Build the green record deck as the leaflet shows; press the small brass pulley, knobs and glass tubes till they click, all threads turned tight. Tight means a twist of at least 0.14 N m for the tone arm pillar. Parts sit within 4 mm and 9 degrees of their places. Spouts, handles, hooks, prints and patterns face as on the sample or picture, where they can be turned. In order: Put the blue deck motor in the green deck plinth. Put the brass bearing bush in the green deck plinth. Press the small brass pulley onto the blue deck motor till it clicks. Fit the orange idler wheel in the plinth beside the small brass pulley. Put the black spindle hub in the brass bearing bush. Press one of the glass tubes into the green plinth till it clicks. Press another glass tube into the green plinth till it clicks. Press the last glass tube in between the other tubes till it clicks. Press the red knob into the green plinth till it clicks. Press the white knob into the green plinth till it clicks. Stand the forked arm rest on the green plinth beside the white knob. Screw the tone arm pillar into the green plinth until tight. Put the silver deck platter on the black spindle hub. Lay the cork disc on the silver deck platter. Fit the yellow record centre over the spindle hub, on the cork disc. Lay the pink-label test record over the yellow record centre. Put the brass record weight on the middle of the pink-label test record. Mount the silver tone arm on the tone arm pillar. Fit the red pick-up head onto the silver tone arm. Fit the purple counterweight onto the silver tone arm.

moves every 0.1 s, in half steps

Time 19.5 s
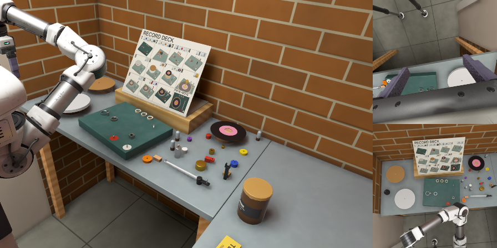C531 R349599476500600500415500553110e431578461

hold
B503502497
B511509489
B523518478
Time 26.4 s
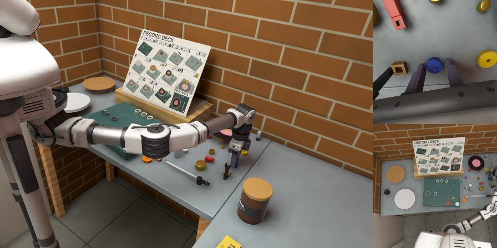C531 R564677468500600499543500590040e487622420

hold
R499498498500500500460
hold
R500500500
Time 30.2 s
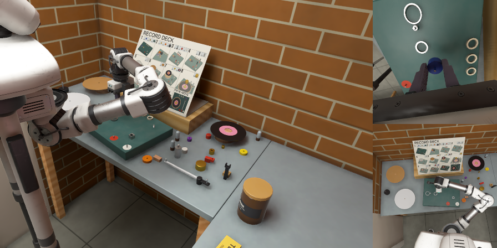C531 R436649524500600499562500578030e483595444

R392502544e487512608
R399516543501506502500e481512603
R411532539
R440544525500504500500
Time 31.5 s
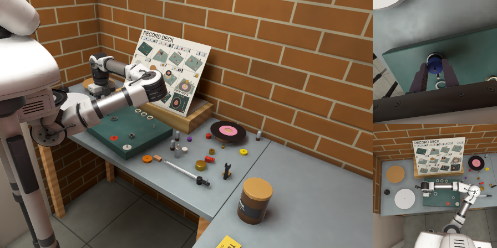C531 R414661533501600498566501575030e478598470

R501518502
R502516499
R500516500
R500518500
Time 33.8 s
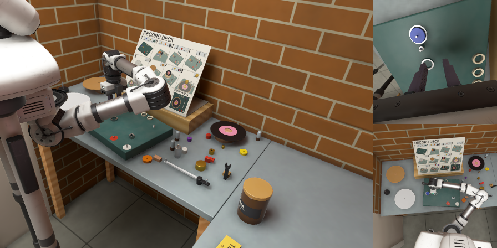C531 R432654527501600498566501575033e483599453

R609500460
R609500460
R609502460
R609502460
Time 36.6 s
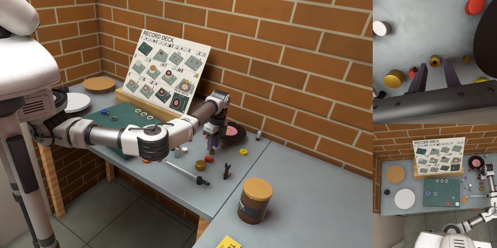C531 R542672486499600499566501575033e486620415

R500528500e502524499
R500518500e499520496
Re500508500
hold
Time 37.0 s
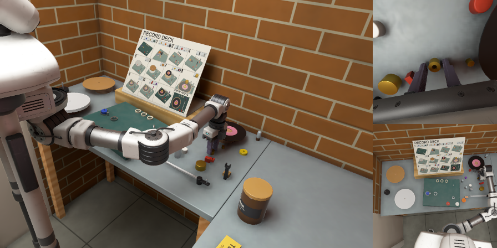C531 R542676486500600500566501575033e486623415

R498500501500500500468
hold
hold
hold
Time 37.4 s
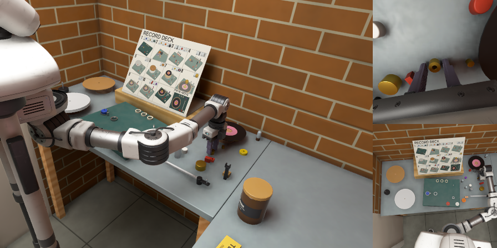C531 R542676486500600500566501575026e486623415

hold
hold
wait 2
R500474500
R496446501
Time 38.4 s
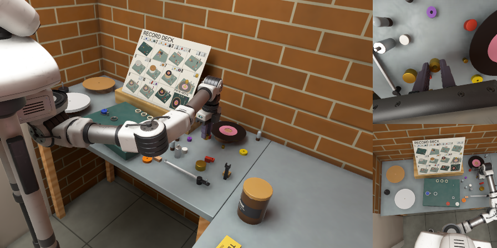C531 R531658489500600500566500575022e485614414

R393480533
R387494535
R387500535501500502500
R387502535
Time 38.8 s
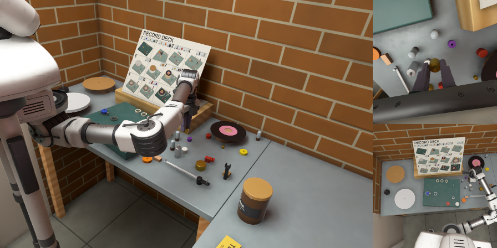C531 R509656496500600499566500575022e483612411

R385500536
R385500536
R385500536
R386502533
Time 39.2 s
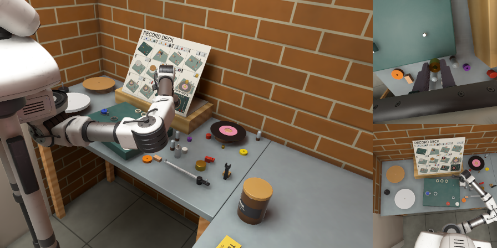C531 R485656503500600499566500575022e484610413

R387500535
R387500535
R385500536
R387500535
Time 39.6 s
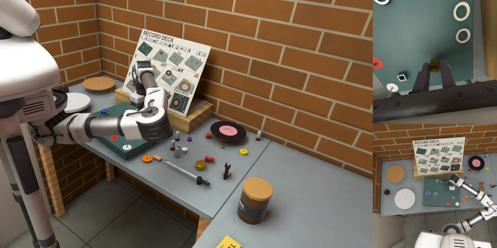C531 R462657511500600499566500575022e485607422

R387500535
R387500535e504484579
R387500535e501484587
R393500533
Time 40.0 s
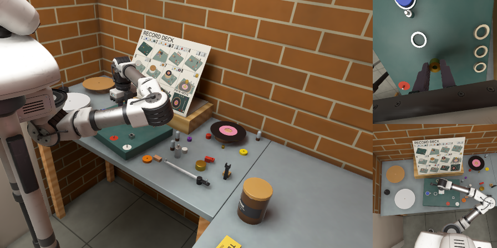C531 R439657518500600499566500575022e486603438

R415508525
R441514517
R471514508
hold
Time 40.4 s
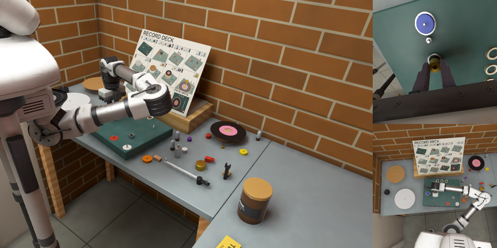C531 R429659521500600499566500575022e485601449

hold
hold
R500508500
R500516500499500498500
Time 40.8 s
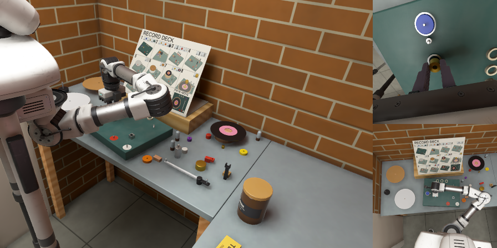C531 R429660521500600499566501575022e485601450

R500520500
R500518500
R500516500
R500516500
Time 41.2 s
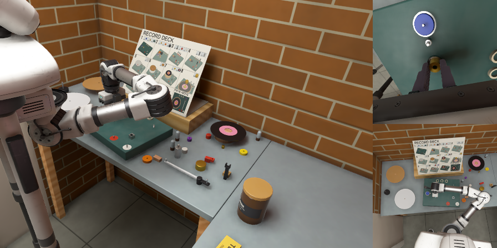C531 R429663521501600499566500575022e485602450

R500522500
R500524500
R501524502
hold
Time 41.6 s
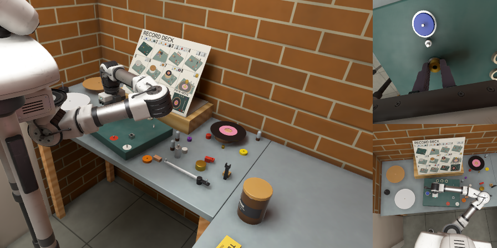C531 R429664521501600499566500575022e485603451

hold
R501510502498500501510
R501502502498500501506
R500500500
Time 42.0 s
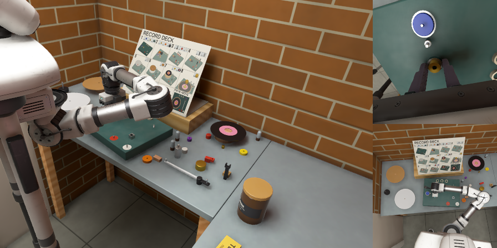C531 R429664521500600498566501575032e485603451

R500498500
hold
hold
hold
hold
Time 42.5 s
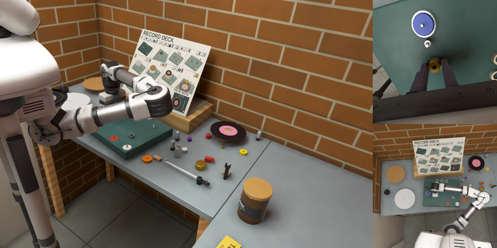C531 R429664521500600498566501575028e485603451

R506478498
R517458496503504500495
R552464488507512502500
R586486482511520504500
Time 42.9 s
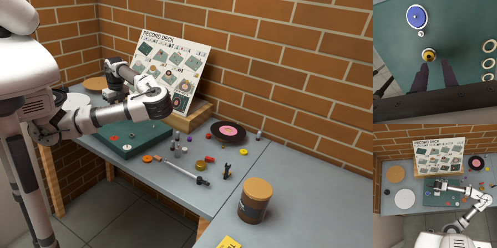C531 R436658519499600501570500572028e485601445

R608500477514526504500
R610504478514526504500
R609504476514526504500
R609504476514526504500
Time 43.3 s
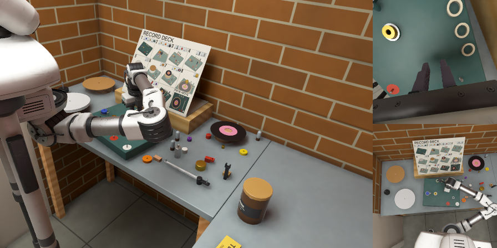C531 R458659515497599512582496557023e486608423

R612504476514526504500
R610504478514526504500
R610504478514526504500
R609502476515526503500
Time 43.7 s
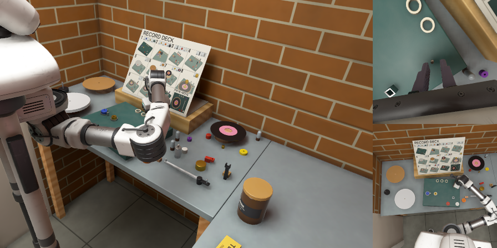C531 R481659510496597522591494541023e483615408

R611502475514526504500
R610502478514526504500
R610504478514526504500
R610504478515526503500
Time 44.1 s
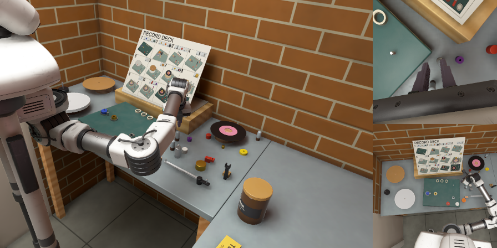C531 R503660505498595533597494523023e480620400

R612502476515526503500
R612502476514526504500
R612502476514526504500
R612502476514526504500
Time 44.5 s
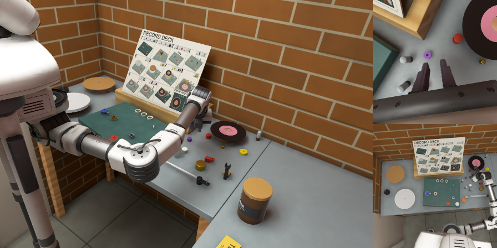C531 R526660500502591542600496504023e480625398

R612502476514526504500
R610504478513526503500
R608510477513526503500
R599520479513524503500
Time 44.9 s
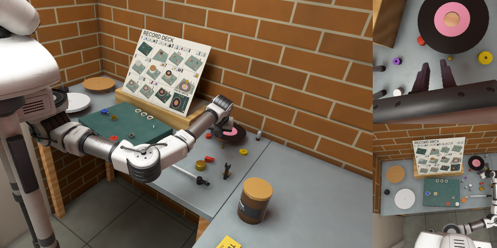C531 R548661495507586550599500486023e481628402

R568536486510516502500
R535544495506508501500
R510532500
R503512500
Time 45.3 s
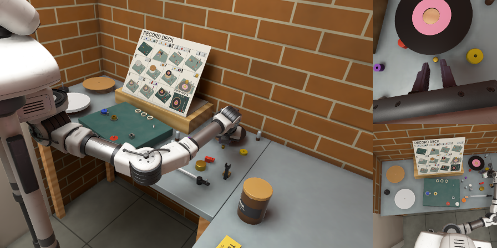C531 R555668493509585553598502481023e482633404

hold
hold
R500514510
R502528519
R503534523
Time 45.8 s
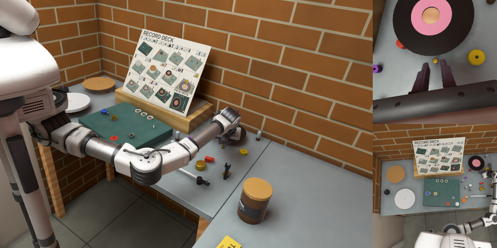C531 R555671495509585552598501481023e482634405

R505530519
R504526515
R501524514
R500514510
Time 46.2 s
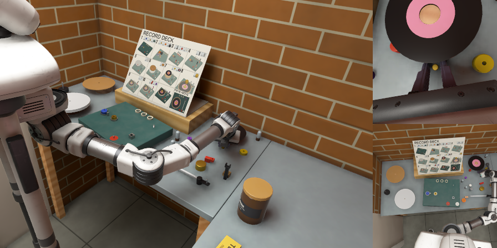C531 R556676498509585552598501481023e483637408

hold
hold
R500500500500500500477
hold
hold
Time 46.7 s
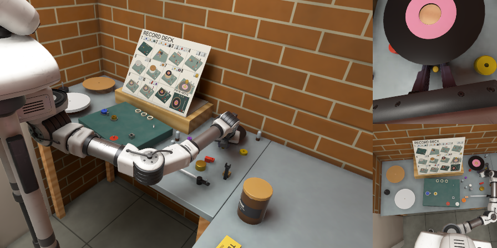C531 R556677499509585552598501481016e483637408

hold
hold
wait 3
R492500493
R484498490
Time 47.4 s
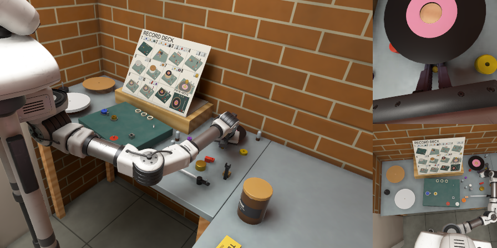C531 R555677498509585552598501481012e483637408

R477498488
R478494489500500500500
R487472493e496498488
R493444498e500482497
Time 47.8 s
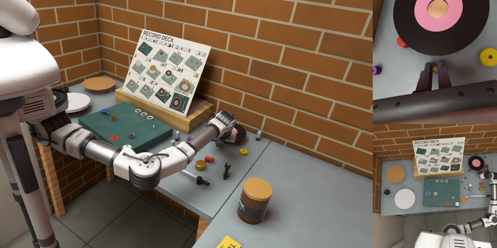C531 R552673496509585553598501481012e481637403

R485416504500498500500e503458497
R469402510500494500500e503452497
R440414518500486500500e498458488
R415438525500480500500e495474484
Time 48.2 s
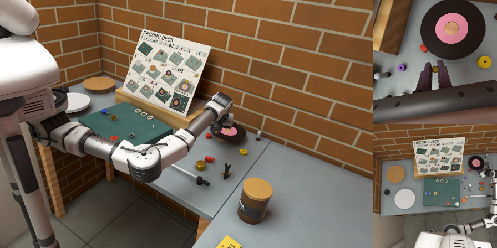C531 R543656499507585553599500487012e481629402

R395470529500476500500
R386484533501474502500
R380498533500474503500
R381500534500474503500
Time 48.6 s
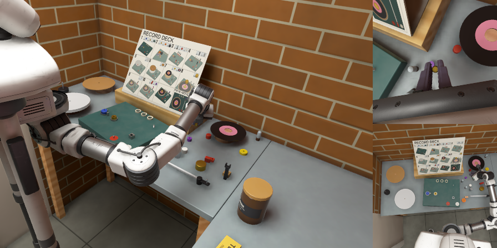C531 R520653505497585553600501504012e480628398

R381502534501474502500
R381502532501474502500
R381500532500474500500
R381500532500474500500
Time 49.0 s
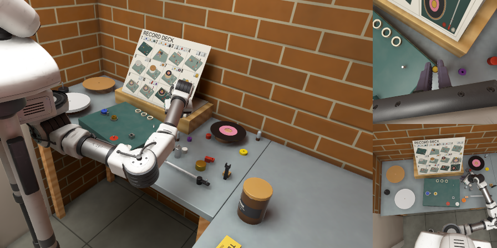C531 R496653512488585552598500522012e479630398

R383500533500474500500
R383500533500474503500
R381498532500474503500
R381500532500474500500
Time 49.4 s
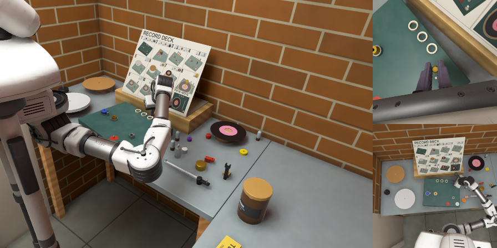C531 R472653519479585548592501539012e482629402

R383500530500474500500
R383500530500474500500
R383498530501474502500
R383500530501474502500
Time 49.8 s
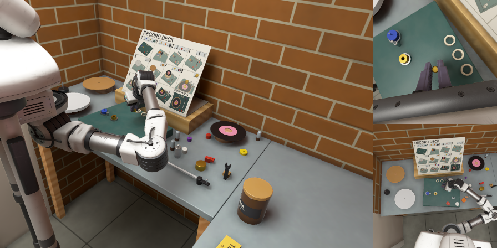C531 R448653525470585544583501555012e485627412

R383500530501474502500
R383500530500474500500
R383500530500474500500
R387500529498476501500
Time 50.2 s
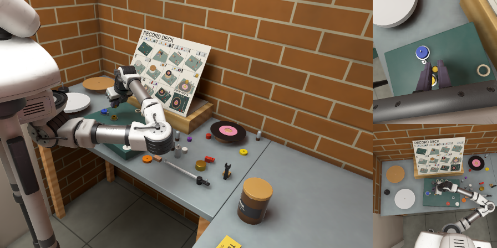C531 R425654531463585537572501569012e489624429

R408504523498480501500
R436508516501486502500e501502556
R468508508e498508530
Re499504508
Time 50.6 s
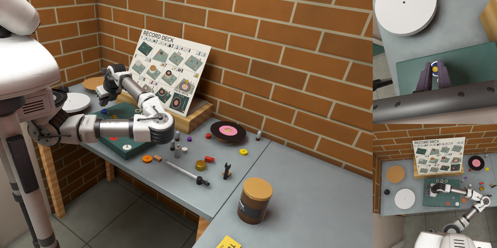C531 R413655534460585534566501575012e489623442

R500502500500500500500
hold
hold
R500508500
R500516500
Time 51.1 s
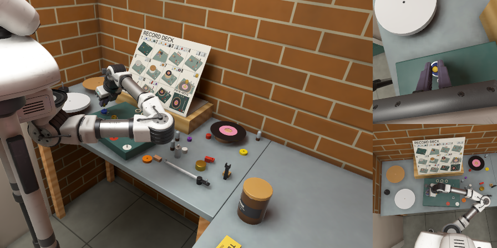C531 R413655534460585534566501575012e489623442

R500520500
R500520500
R500518500
R500516500
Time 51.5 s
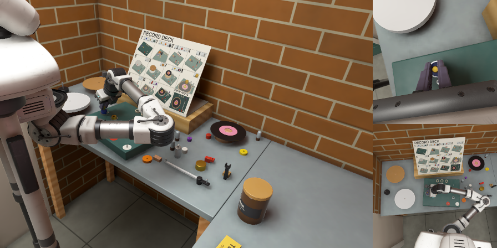C531 R413659534460585534566501575012e489625442

R500516500
R500516500
R500518500
hold
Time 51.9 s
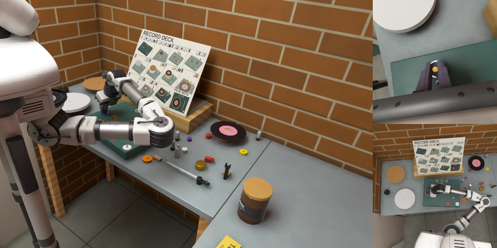C531 R413660534459584535566501575012e489626441

hold
R500508500497500500510
R500500500497500500507
R500498500
hold
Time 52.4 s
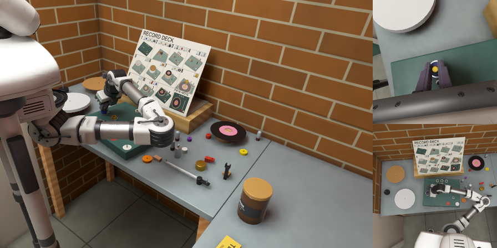C531 R413660534459585534566501575019e489626441

hold
hold
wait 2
R503476497
R510458490499498498529
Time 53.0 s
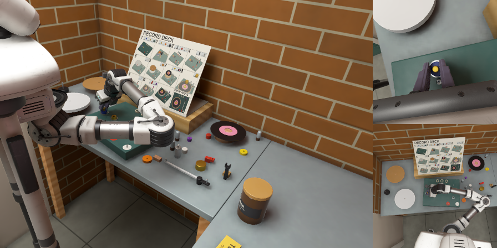C531 R413659534459585534566502575019e489625441

R532466464497492493500
R558488435493486485500
R574502420492482481500
R577508414491480482500
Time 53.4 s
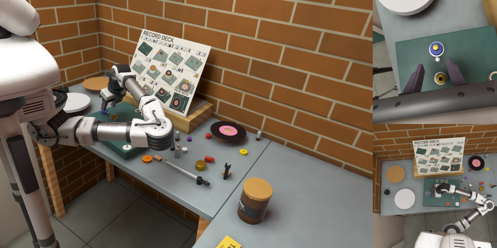C531 R423654523464589528560499580048e489622430

R577510414491480482500
R577510414491482482500
R577510414492482481500
R577510414489480480500
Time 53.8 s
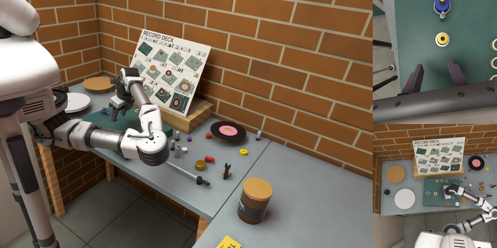C531 R439656506473594519549497587048e485624412

R579510416489480480500
R579510416489482480500
R580510415491482482500
R580510415489482480500e457476419
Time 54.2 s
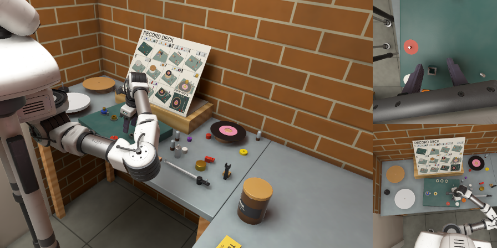C531 R454658489483598509536497593048e479625397

R580510415491482479500e450464422
R577512417491482479500e444452422
R571530425492482483500e449476433
R561548435491486486500e460502450
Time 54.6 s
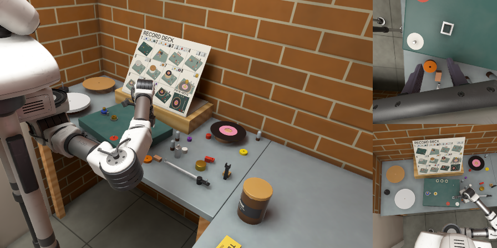C531 R470661472495600502524499597048e468618381

R537558460495492491500
R517552483498496494500
R505534496
hold
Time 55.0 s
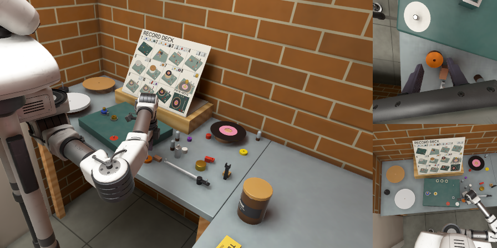C531 R475671467499600500520500598048e465623377

hold
hold
R498516501
R498530501
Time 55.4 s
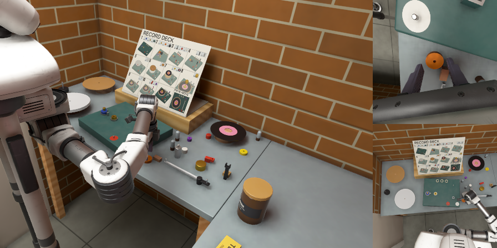C531 R475674467500600500520500598048e465623377

R498536501
R500530500
R500518500
R500508500
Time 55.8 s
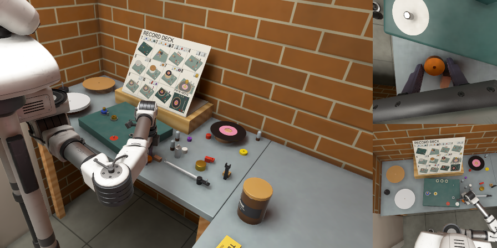C531 R475679467500600500520500598048e465626377

hold
R500500500500500500460
R500498500500500500460
R500500500500500500460
R500500500
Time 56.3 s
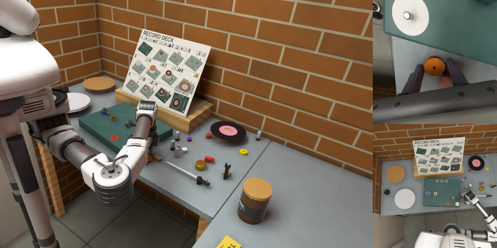C531 R475679467500600500520500598048e465626377

hold
R500500500500500500490
R500500500500500500490
R500500500500500500490
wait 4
R500476500
